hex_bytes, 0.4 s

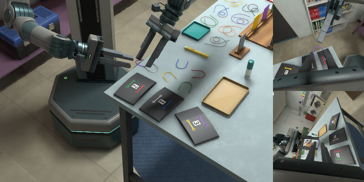R -39 955 1099, 93 37 10, -33 91 -27, 21. L 21 971 1124, -50 77 -40, -63 0 78, 46. Camera 1159, -1 71 70, 100 1 0

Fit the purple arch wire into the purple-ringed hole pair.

7FD801842800800800D62800800800800800800B72
